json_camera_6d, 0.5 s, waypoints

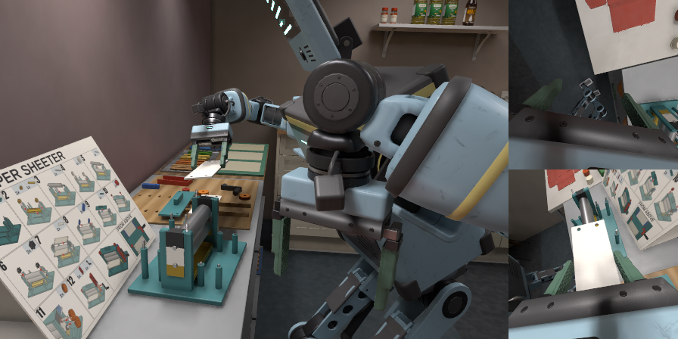R -127 -16 986, -5 86 -50, -98 6 20, 73. L 85 126 412, -3 96 27, -85 -16 49, 110. Base. Camera 471, 3 -96 -27
{"right": {"position": [-0.127, -0.016, 0.986], "rotation": [-0.206, -0.500, -0.841, -0.977, 0.062, 0.203], "gripper": 0.073}, "left": {"position": [0.085, 0.126, 0.412], "rotation": [-0.520, 0.216, -0.826, -0.854, -0.165, 0.494], "gripper": 0.110}, "base": [0.000, 0.000, 0.000]}

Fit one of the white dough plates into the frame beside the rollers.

{"right": {"position": [-0.203, 0.032, 0.833], "rotation": [-0.274, -0.489, -0.828, -0.961, 0.168, 0.219], "gripper": 0.068}, "left": {"position": [0.085, 0.127, 0.412], "rotation": [-0.520, 0.217, -0.826, -0.853, -0.165, 0.494], "gripper": 0.110}, "base": [0.000, 0.000, 0.000]}
